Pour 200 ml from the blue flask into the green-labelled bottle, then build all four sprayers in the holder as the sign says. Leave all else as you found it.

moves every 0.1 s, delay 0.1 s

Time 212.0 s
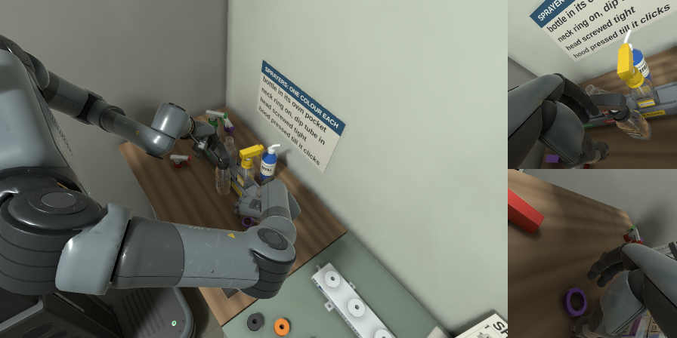C550 R513716374507597522409497541058t517510624i527584624m506584625r484584621e511612294 L473664401500600500452500412039t517481623i526426624m506426625r485425621e384643418

R499514500t501510499i500494500m500497500
R500507499t500502500i500498500m500499500
Rt500498500i500501500m500499500
hold
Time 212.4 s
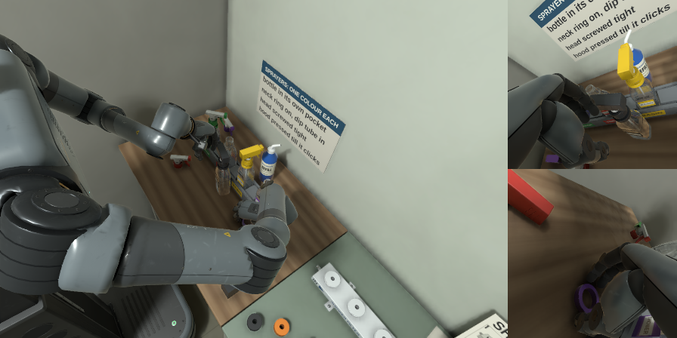C550 R513722374507597521409498541047t517517623i527579624m506582625r484582621e508616296 L473664401500600500452500412039t517481623i526426624m506426625r485425621e384643418

Rt500502500i500497500m500497500r500497500
Rt500509500i499491500m500492500r501492500
Rt500512500i499488500m500488500r501488500
Rt500511500i499489500m500488500r501488500
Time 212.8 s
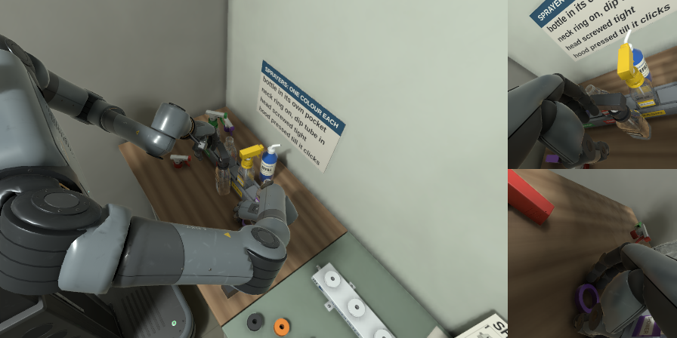C550 R513722374507597521409498541045t517517624i526578624m506578625r485578621e508616296 L473664401500600500452500412039t517481623i526426624m506426625r485425621e384643418

Rt500501500i500499500m500501500r500496500
Rt501509498i500497499m500501499
Rt502517495i500494498m500499498
Rt502518495i499491498m500496498
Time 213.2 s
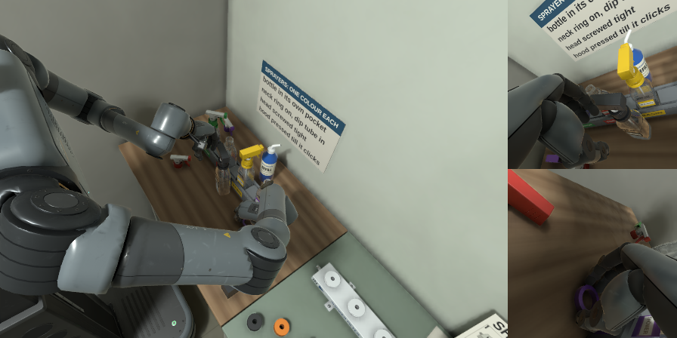C550 R513722373507597521409498541036t516521624i526573625m506574625r485569621e508616296 L473664401500600500452500412039t517481623i526426624m506426625r485425621e384643418

Rt502518495i499487497m500492498r500498499
Rt502517496r500497499
Rt502514497i499488498m500494499r500497500
Rt502512498i499490499
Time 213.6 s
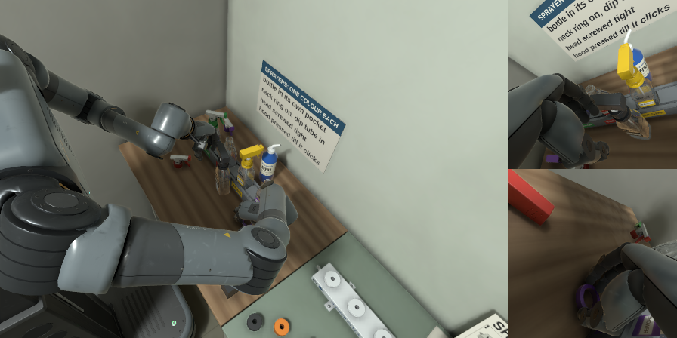C550 R513722373507597521409498541032t516524623i526573624m506573624r485568621e508616296 L473664401500600500452500412039t517481623i526426624m506426625r485425621e384643418

Rt502512498i499491499m500496500
R500499500t503515496i499490498m500495499
R501490501500499500500t503518496i499489498
R501477501t503516497i499490498m500496499
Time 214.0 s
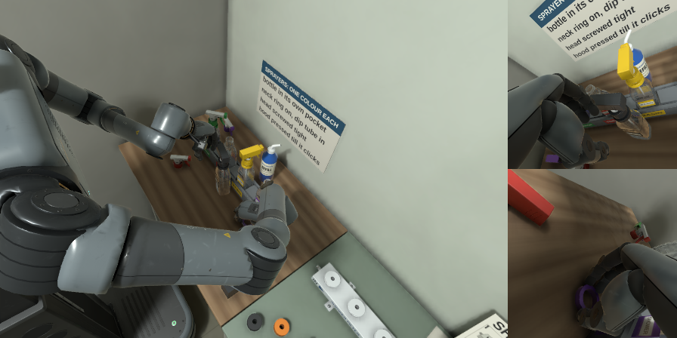C550 R513722373507597521409498541033t516523623i526572625m506572624r486567621e508616296 L473664401500600500452500412039t517481623i526426624m506426625r485425621e384643418

R501462501500497500500t502512497i499491498m500497499e513473489
R501452500500495500500e514467489
R502446502500494500500t502513497i499490498e513465491
R503446502500493500500t502515497i499489498e510468491
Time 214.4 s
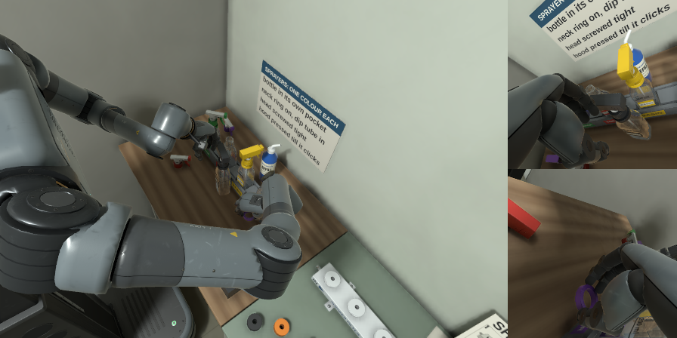C550 R513707374507597522407498537032t516523623i526573625m506571624r486567621e513606292 L473664401500600500452500412039t517481623i526426624m506426625r485425621e384642418

R504447504500493501500t503517496i499488497m500496499e507471493
R505448506500493501500t503518496e505474496
R509449510500493500500t503519495i499486497m500494499r500499500e503477501
R513454514499494500500e502483511
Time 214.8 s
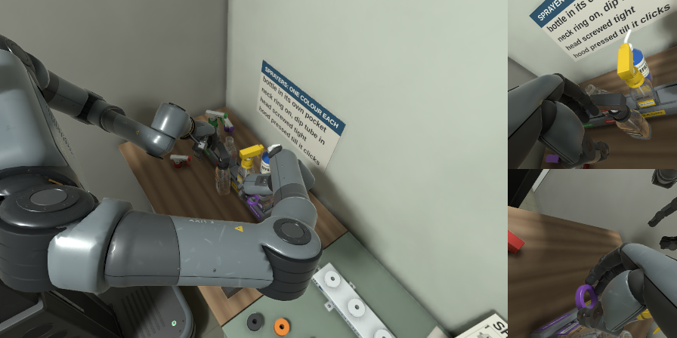C550 R515684375504597523404498527032t516523623i526573625m506571624r486567621e517593288 L473664401500600500452500412039t517481623i526426624m506426625r485425621e384643418

R523470524499494500500t503516497i499488498m500495499e498495526
R528490530500494501500t503518496i499487497e494508541
R521507525500496501500t503519496
R510517513500498500500t503516496i499488497
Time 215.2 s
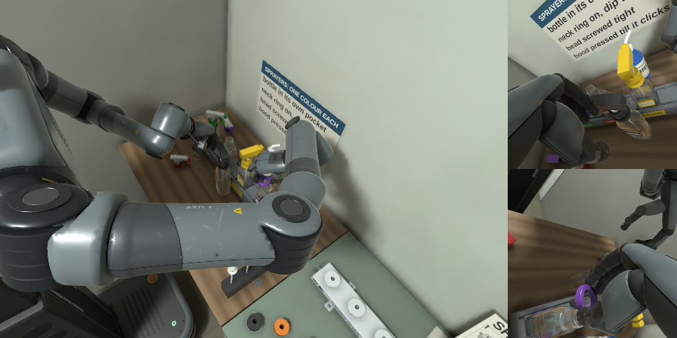C550 R523670384502597523402498518032t516523623i526573625m506571625r486566621e516590298 L473664401500600501452500412039t517481623i526426624m506426625r485425621e384642418

R503513502t503518495i499487497
Rt502513497i499490498m500496499
hold
hold
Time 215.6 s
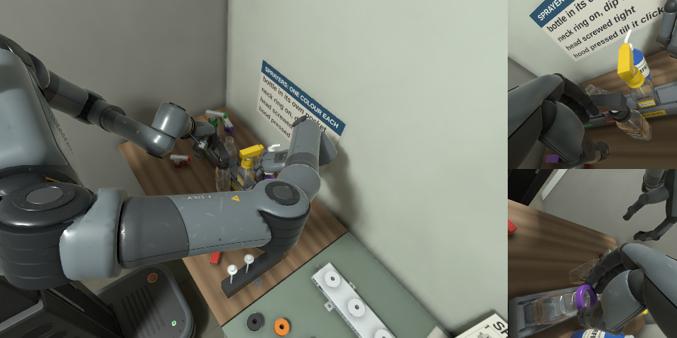C550 R526675387501597523401497516032t517523623i526572625m506571625r486566621e514594305 L473664401500600500452500412039t517481623i526426624m506426625r485425621e384642418

Rm500497499
hold
R500500500
R499500500
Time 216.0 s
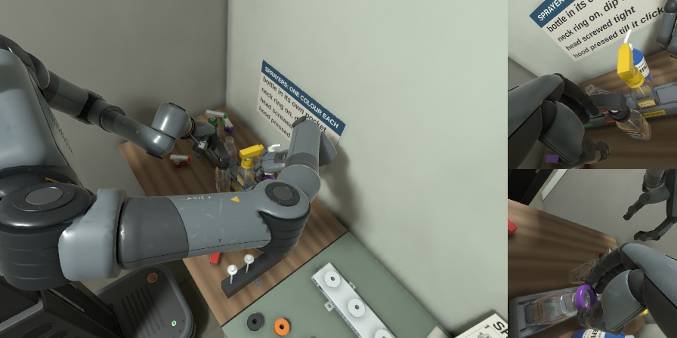C550 R526675387501597523401498516032t516523623i526572625m506571625r486566621e514594304 L473664401500600500452500412039t517481623i526426624m506426625r485425621e384642418

hold
hold
hold
R500501499504500500500
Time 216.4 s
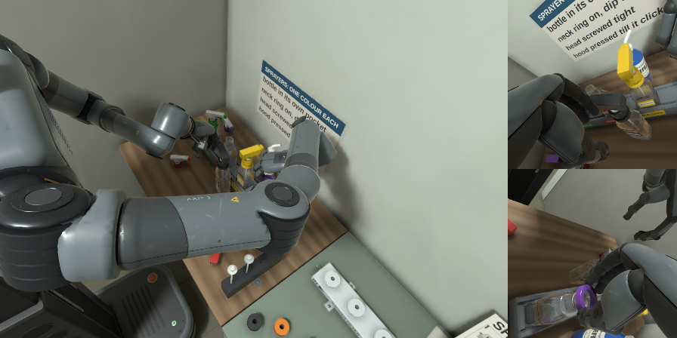C550 R526675387502597523401498516032t516523623i526572625m506571625r486566621e514594304 L473664401500600500452500412039t517481623i526426624m506426625r485425621e384642418

R500502498509500500500
R500502497510500500500
R500501498509500500500
hold
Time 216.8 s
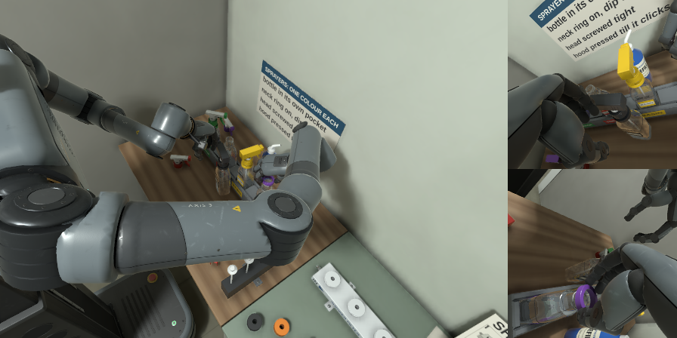C550 R526676387502595532401496516032t516523623i526572625m506571625r486566621e515596299 L473664401500600500452500412039t517481623i526426624m506426625r485425621e384642418

R500500501502501500500
R499500501
R499500500
hold
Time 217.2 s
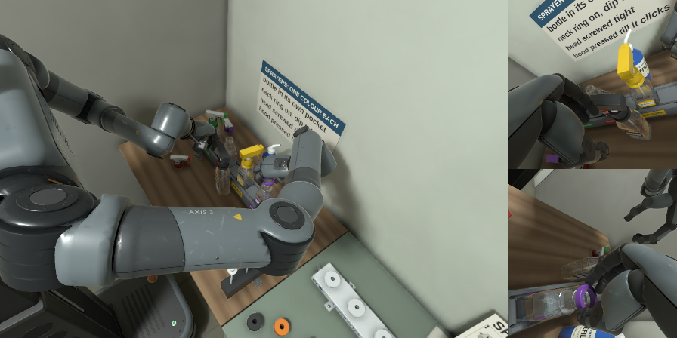C550 R526676387502593537401496517032t516523623i526572625m506571625r486566621e515596297 L473664401500600500452500412039t517481623i526426624m506426625r485425621e384642418

R500501499
R500503500
R500503500
R500502500
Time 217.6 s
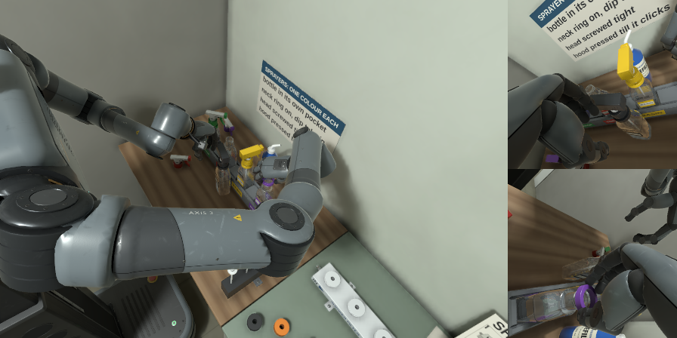C550 R526677387502593537401496517032t516523623i526572625m506571625r486566621e515597297 L473664401500600500452500412039t517481623i526426624m506426625r485425621e384642418

R500502500
R500503500
R500499500
hold
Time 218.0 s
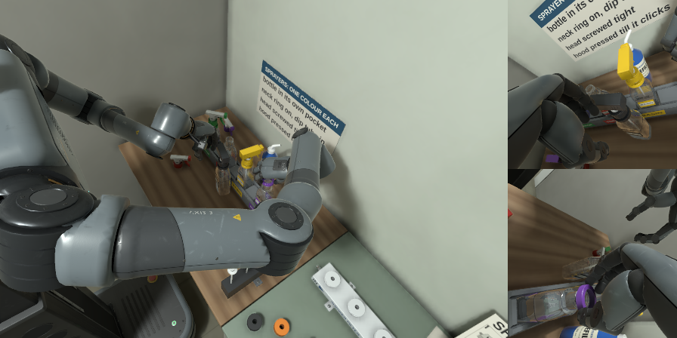C550 R526677387502593537401496517032t516523623i526572625m506571625r486566621e515597297 L473664401500600500452500412039t517481623i526426624m506426625r485425621e384642418

Rt504513498
hold
hold
hold
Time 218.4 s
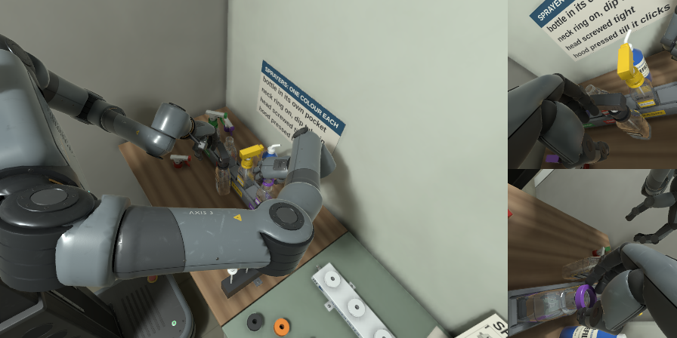C550 R526677387502593537401496517032t517523624i526572625m506571625r486566621e515597297 L473664401500600500452500412039t517481623i526426624m506426625r485425621e384642418

R500499500500499500500
R500497500
R499497499503500500500
R498499498505500499500t499509497i500495499m500495499
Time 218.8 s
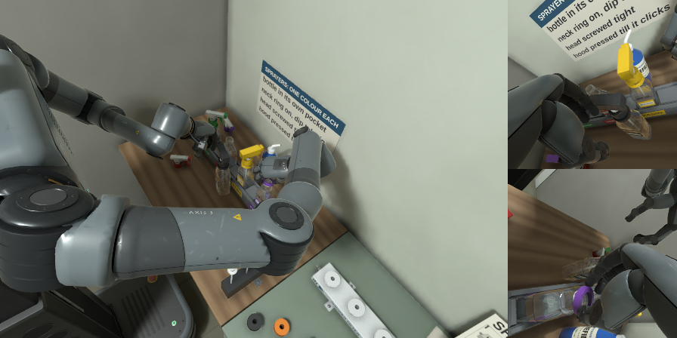C550 R526676387502593537401496516020t519531623i525566624m506569624r486566621e515597297 L473664401500600500452500412039t517481623i526426624m506426625r485425621e384642418

R498500498504500499500t499506498i500496499m500495499
Rt497492502i500503502m500498501
Rt499496502i500502501m500501501
Rt499491503i500504502m500501501
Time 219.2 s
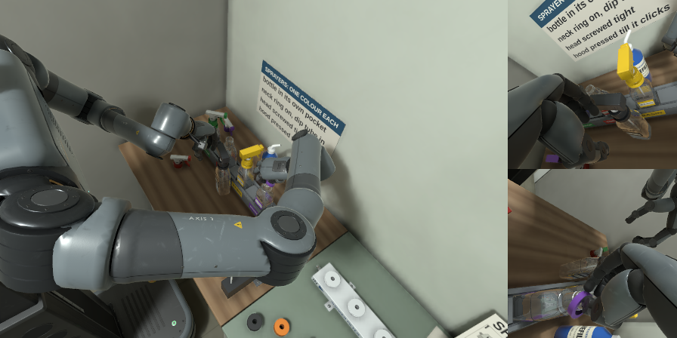C550 R526676387503591541401496516009t518537621i525562623m506564623r486566621e516597294 L473664401500600501452500412039t517481623i526426624m506426625r485425621e384642418

hold
hold
R500501500
R500502500500501499500
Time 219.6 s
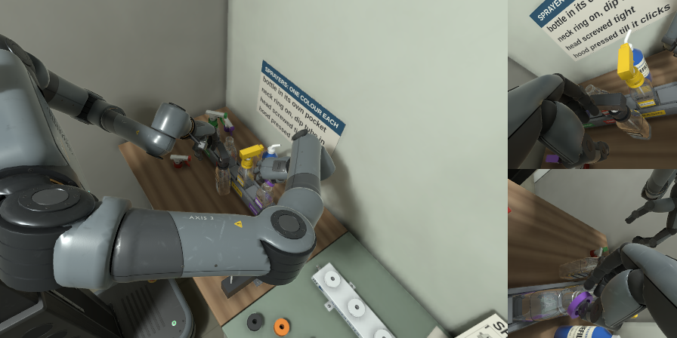C550 R526676387503591541401496516020t517529624i525566625m506565624r486566621e516597294 L473664401500600500452500412039t517481623i526426624m506426625r485425621e384642418

R500503500
R500503500
R500503500
R500502500
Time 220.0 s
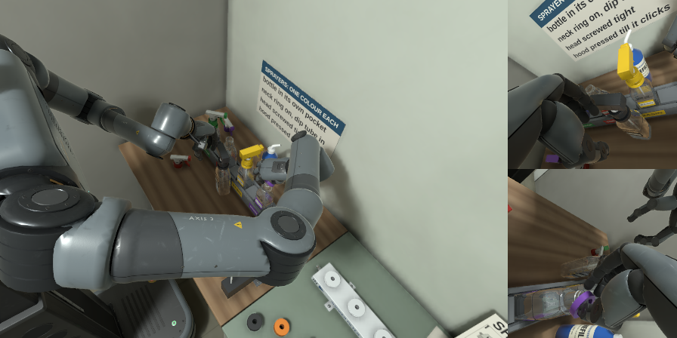C550 R526677387504591541401497517020t517529624i525566625m506565624r486566621e515597294 L473664401500600500452500412039t517481623i526426624m506426625r485425621e384642418

R500502500
R500502500
R500499500
hold
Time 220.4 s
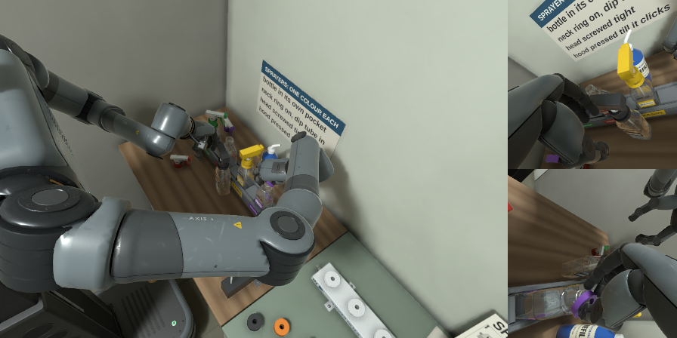C550 R526678387504591541401497517021t517528624i525566625m506565624r486566621e515598294 L473664401500600500452500412039t517481623i526426624m506426625r485425621e384642418

hold
hold
hold
hold
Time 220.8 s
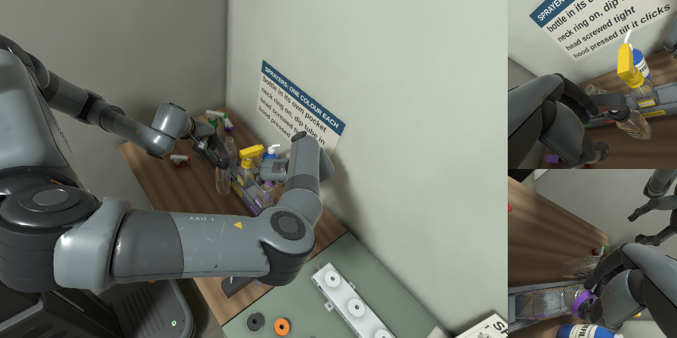C550 R526678387504591541401497517021t517528624i525566625m506565624r486566621e515598294 L473664401500600500452500412039t517481623i526426624m506426625r485425621e384642418

R499500501t500500499
R499500502
R498499503
R497499503
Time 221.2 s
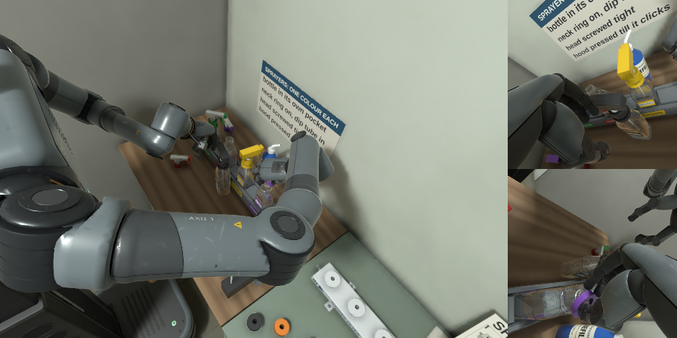C550 R526678387504591541401497517021t517528623i525566625m506565624r486566621e515598294 L473664401500600500452500412039t517481623i526426624m506426625r485425621e384642418

R496499504t500500501
R497499504
R497499504
R496500502
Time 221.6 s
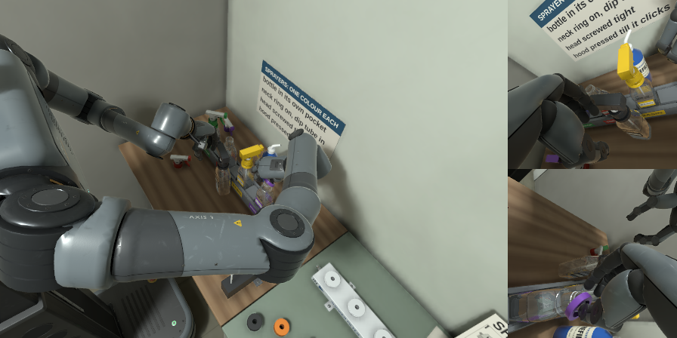C550 R524677389504591541401497516021t517528624i525566625m506565624r486566621e515598295 L473664401500600500452500412039t517481623i526426624m506426625r485425621e384642418

R495500501
R496500499
R496500498
R496500497
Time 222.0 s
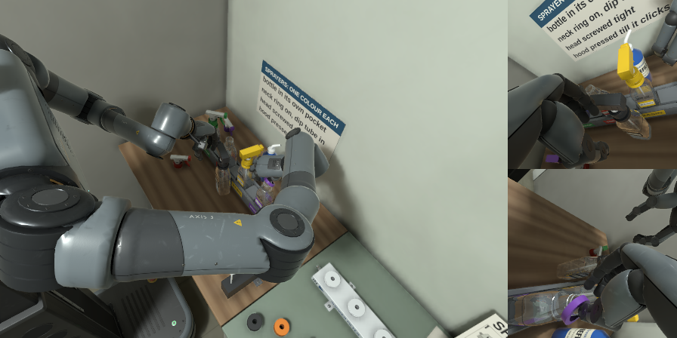C550 R523677390504591541401497517021t517528624i525566625m506565624r486566621e515598295 L473664401500600500452500412039t517481623i526426624m506426625r485425621e384642418

R497500497
R497500497
R497500498
R497500498
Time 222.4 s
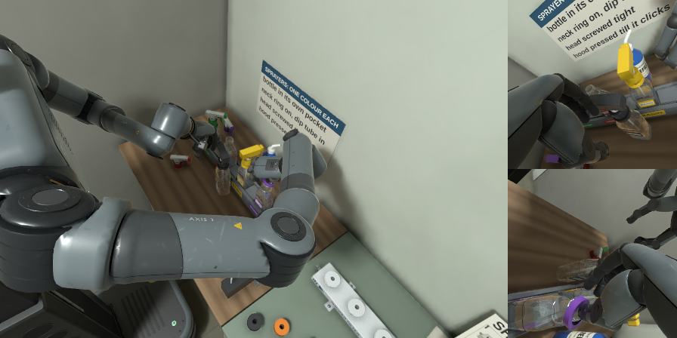C550 R521677389504591541401497517021t517528624i525566625m506565624r486566621e516598293 L473664401500600500452500412039t517481623i526426624m506426625r485425621e384642418

R497500498
hold
hold
hold
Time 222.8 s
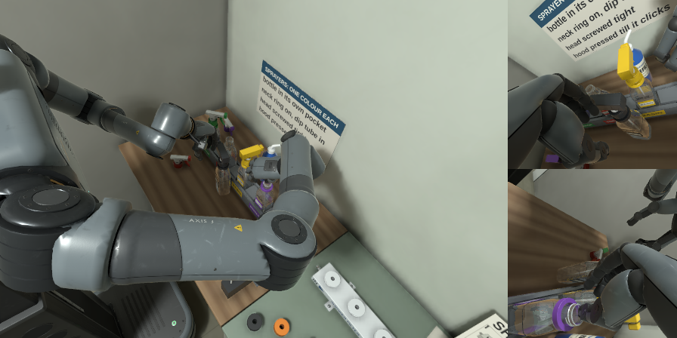C550 R520677388504591541401497517021t517528624i525566625m506565624r486566621e516597292 L473664401500600500452500412039t517481623i526426624m506426625r485425621e384642418

hold
hold
R499499499
hold
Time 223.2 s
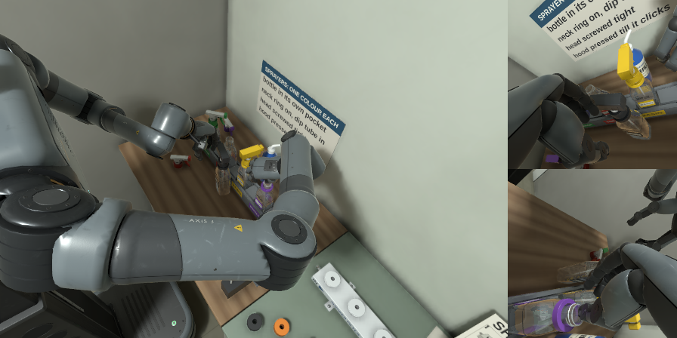C550 R520677388504591541401497517021t517528624i525566625m506565624r486566621e516597292 L473664401500600500452500412039t517481623i526426624m506426625r485425621e384642418

hold
hold
Le499504495
Le497514481
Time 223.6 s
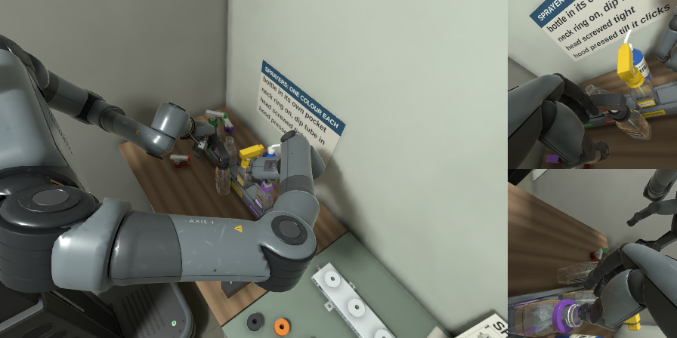C550 R520677388504591541401497517021t517528624i525566625m506565624r486566621e516597292 L473664401500600500452500412039t517481623i526426624m506426625r485425621e384642418

Le495521468
L500500499e495522461
Le496519460
Le497517458
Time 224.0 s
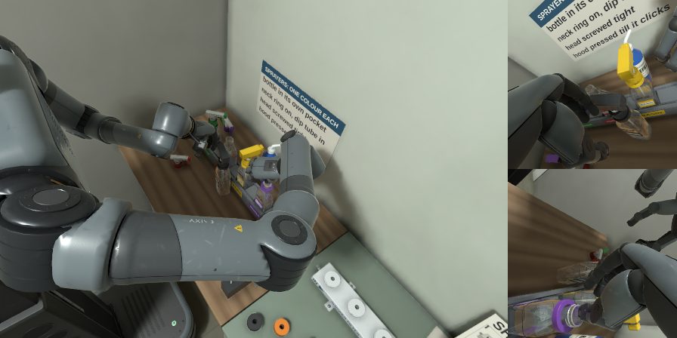C550 R520677388504591541401497517021t517528624i525566625m506565624r486566621e516597292 L473664401500600500452500412039t517481623i526426624m506426625r485425621e382650406

L500500500e498513460
Le499507475
hold
hold
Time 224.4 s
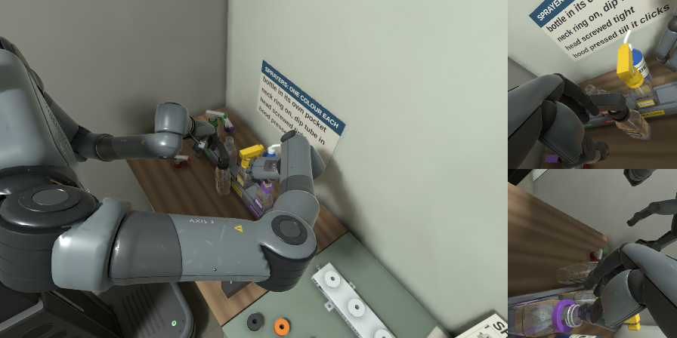C550 R520677388504591541401497516021t517528624i525566625m506565624r486566621e516597292 L473664401500600500452500412039t517481623i526426624m506426625r485425621e381655391

R501492501 L492504507t500501500i500499500m500499500r500499500
R502486502t500494500i501506500m500506500r499506500 L484509515t500504500i500496500m500496500r500496500
R501489501t500492500i501507500m500508500r499507500 L475514523500499499500
R499496500 L468518528500498499500
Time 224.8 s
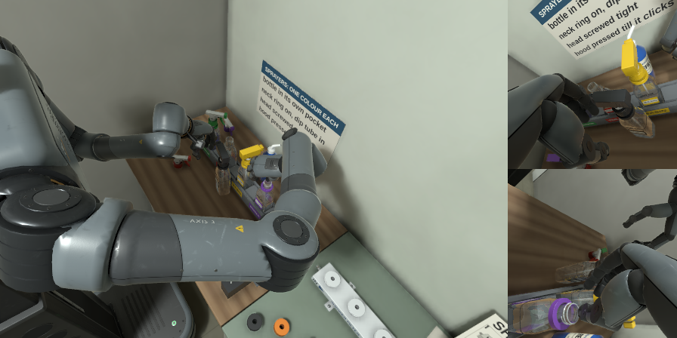C550 R521674388504591541401497517023t517527624i525567625m506567624r486567621e516596292 L470666404499600500452500412041t517482623i526424624m506424625r485424621e377655391

Rm500503500 L464520531500498500500
Rr500501500 L464520532500498500500
L464521532500498500500e456487502
L464521532501498500500e457485502
